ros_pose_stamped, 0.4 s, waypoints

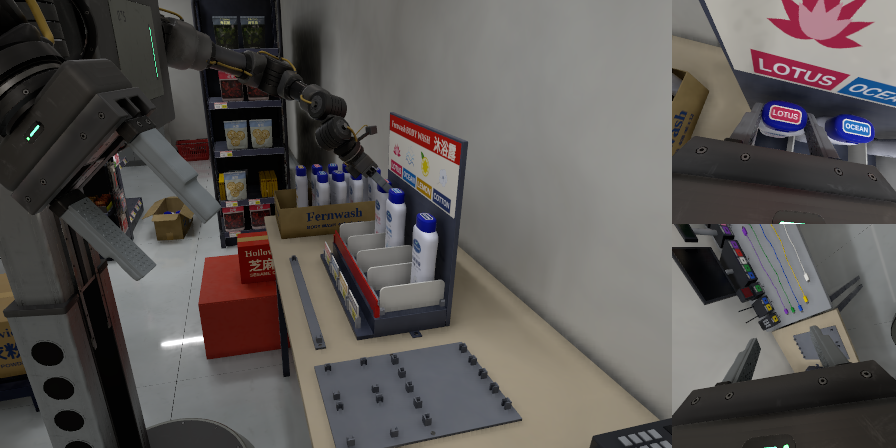R 312 -563 475, 63 -14 -77, -75 16 -64, 70. L 647 300 239, 68 10 -73, 14 -99 0, 57. Base. Camera 416 -879 607, 7 92 -38, 100 -8 -1
right_pose: {position: {x: 0.3122, y: -0.5625, z: 0.4746}, orientation: {x: -0.589, y: 0.732, z: -0.266, w: 0.213}}
right_gripper: {position: 0.0702}
left_pose: {position: {x: 0.6465, y: 0.2999, z: 0.2388}, orientation: {x: -0.927, y: -0.067, z: -0.369, w: 0.027}}
left_gripper: {position: 0.0571}
base: {forward: 0.0000, left: 0.0000, turn_left: 0.000}

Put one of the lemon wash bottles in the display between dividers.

right_pose: {position: {x: 0.3121, y: -0.5628, z: 0.4745}, orientation: {x: -0.589, y: 0.732, z: -0.266, w: 0.214}}
left_pose: {position: {x: 0.6442, y: 0.2995, z: 0.2417}, orientation: {x: -0.927, y: -0.067, z: -0.369, w: 0.028}}
left_gripper: {position: 0.0721}
base: {forward: 0.0001, left: 0.0000, turn_left: 0.000}
